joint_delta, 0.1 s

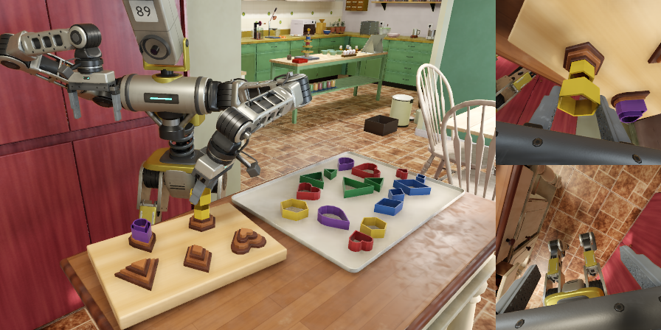R joints 127 36 -90 112 -54 98 -102, 325 -106 252, 0 0 -100, 0 -100 0, 110. L joints 112 48 -115 80 131 -81 96, 486 230 118, -13 -42 -90, 95 -30 0, 48. Torso joints 401. Base. Camera 1271 460 546, -91 -13 -40, -15 99 1

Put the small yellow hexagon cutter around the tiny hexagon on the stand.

L486499498500493510496496 B500500500
